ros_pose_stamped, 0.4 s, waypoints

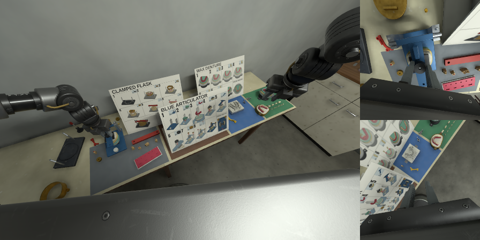R 464 -435 342, 32 -14 -94, -40 -91 0, 26. L 475 376 113, 0 0 -100, -4 -100 0, 29. Base. Camera 121 -7 723, 56 -5 -83, -9 -100 0
right_pose: {position: {x: 0.4640, y: -0.4349, z: 0.3419}, orientation: {x: 0.963, y: -0.204, z: 0.173, w: 0.034}}
right_gripper: {position: 0.0263}
left_pose: {position: {x: 0.4755, y: 0.3763, z: 0.1128}, orientation: {x: -1.000, y: 0.022, z: 0.001, w: 0.001}}
left_gripper: {position: 0.0292}
base: {forward: 0.0000, left: 0.0000, turn_left: 0.000}

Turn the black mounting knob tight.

right_pose: {position: {x: 0.4642, y: -0.4345, z: 0.3420}, orientation: {x: 0.963, y: -0.203, z: 0.173, w: 0.034}}
left_pose: {position: {x: 0.4755, y: 0.3764, z: 0.1119}, orientation: {x: -0.996, y: 0.088, z: 0.001, w: -0.003}}
left_gripper: {position: 0.0225}
